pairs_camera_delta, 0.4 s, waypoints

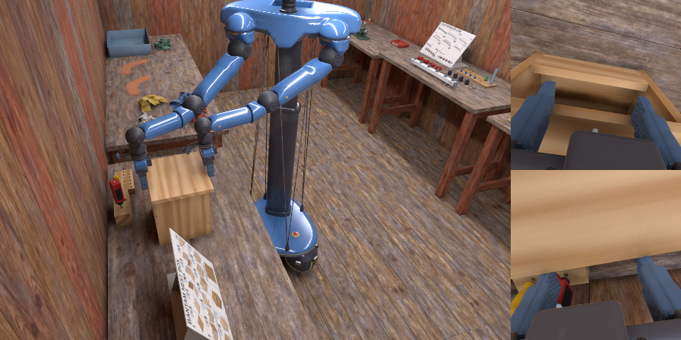R -484 46 1646, -2 81 59, 34 56 -76, 80. L -213 -6 1728, 3 80 60, 34 56 -76, 80. Base. Camera 1300, 2 -80 -60

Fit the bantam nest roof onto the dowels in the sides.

R: position x=+8 y=+8 z=+9 rotation rx=+0.9 ry=+1.1 rz=-1.0 | L: position x=-7 y=+4 z=+0 rotation rx=-0.9 ry=-0.8 rz=+1.1 grip=-1 | base forward=+0 left=+0 turn_left=+0.0
